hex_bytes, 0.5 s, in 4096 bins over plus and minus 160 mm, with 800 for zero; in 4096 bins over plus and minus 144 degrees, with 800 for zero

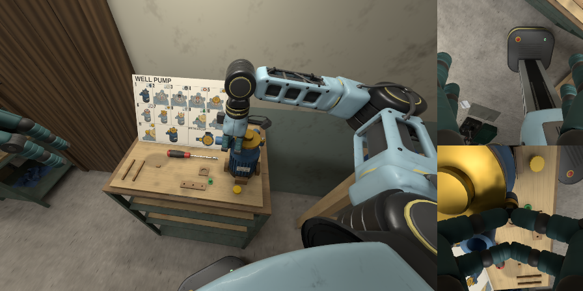R 49 385 332, 1 100 -1, -25 0 -97, 1, tips 19 -9 110, 19 8 110, -19 5 107, -19 -5 107. L -305 186 123, 0 100 0, 91 0 41, 112, tips 19 66 131, 19 -66 131, -19 -66 131, -19 66 131. Base. Head -24 49. Camera 1391, 0 75 66, 100 0 0

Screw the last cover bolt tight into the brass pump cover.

7FC7F880C8047FF7F4E4880070C87F8009258CB8008F389D80070889F800800800800800800000800800800800800800800800800800800800800800800800800
